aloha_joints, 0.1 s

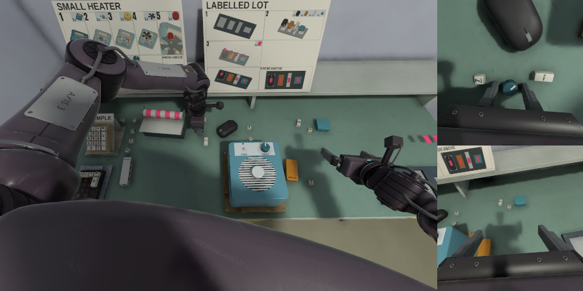R joints -30 54 10 128 -28 -35 -114, 480 -294 179, 76 12 -65, 15 -99 0, 110. L joints 83 21 -125 58 -53 13 -124, 570 211 14, -1 0 -100, -98 -22 1, 46. Torso joints 807. Base. Camera 120 15 701, 49 12 -86, 24 -97 0
[1.443, 0.366, -2.187, 1.018, -0.933, 0.225, -2.159, 0.42, -0.518, 0.940, 0.176, 2.232, -0.490, -0.617, -1.993, 1.00, 0.807, 0.000, 0.000, 0.000]

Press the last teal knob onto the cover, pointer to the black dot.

[1.444, 0.369, -2.187, 1.020, -0.930, 0.228, -2.165, 0.05, -0.518, 0.939, 0.177, 2.232, -0.490, -0.617, -1.993, 1.00, 0.807, 0.000, 0.000, 0.000]
